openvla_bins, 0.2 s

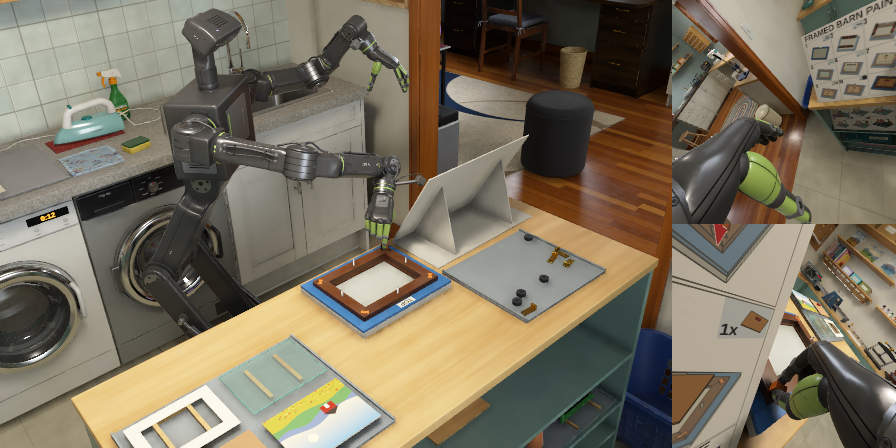R 136 55 1880, -3 94 34, -18 32 -93, 0, tips 16 39 123, 17 56 125, 7 45 63, -10 43 56, -22 42 51. L 170 -452 2203, 5 86 50, -98 -5 20, 96, tips 15 12 123, 21 -106 124, 4 -106 125, -13 -107 122, -28 -104 102. Base. Camera 1061, -6 -86 -50

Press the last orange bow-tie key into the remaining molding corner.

128 129 127 147 130 124 0 128 128 128 128 128 128 128 128 128 128 128 128 128 128 128 128 128 128 128 128 128 255 128 128 128 128 128 128 128 128 128 128 128 128 128 128 128 128 128 128
